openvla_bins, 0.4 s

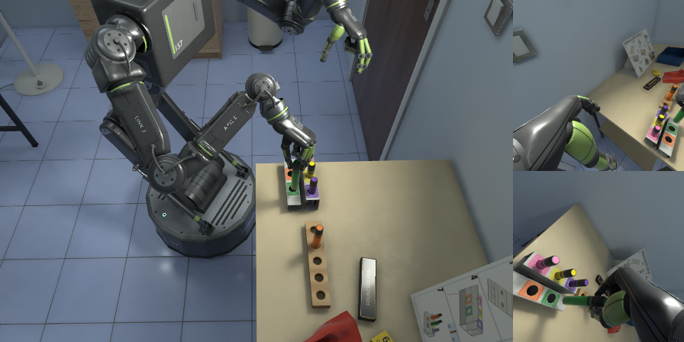R 103 -15 989, -6 88 48, 98 15 -14, 6, tips 15 32 124, 15 62 125, 7 45 63, -10 42 56, -22 42 51. L 231 -293 1052, -18 84 52, -88 -37 30, 88, tips 15 5 124, 24 -98 125, 6 -98 125, -9 -40 66, -21 -39 60. Base. Camera 967, -3 -58 -81

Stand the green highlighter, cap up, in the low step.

127 128 145 128 128 127 0 128 128 128 128 128 128 128 128 128 128 128 128 128 128 128 128 128 128 128 128 128 234 128 128 128 128 128 128 128 128 128 128 128 128 128 128 128 128 128 128
